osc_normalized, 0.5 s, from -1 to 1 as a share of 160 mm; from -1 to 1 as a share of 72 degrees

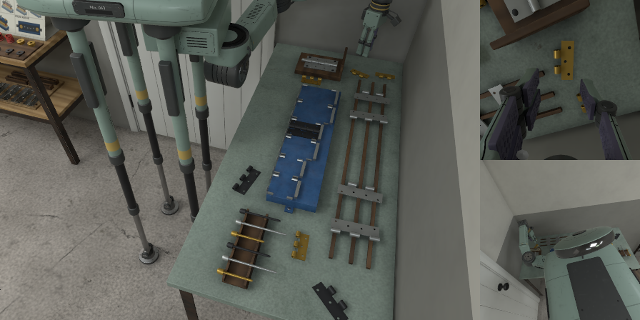R 687 352 119, -3 -6 -100, 52 85 -6, 47. Base. Camera 413 -935 869, -10 66 -75, 99 15 0

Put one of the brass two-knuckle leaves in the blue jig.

[-0.042, 0.007, -0.273, 0.000, 0.000, 0.000, 0.22, 0.003, 0.002, 0.000]
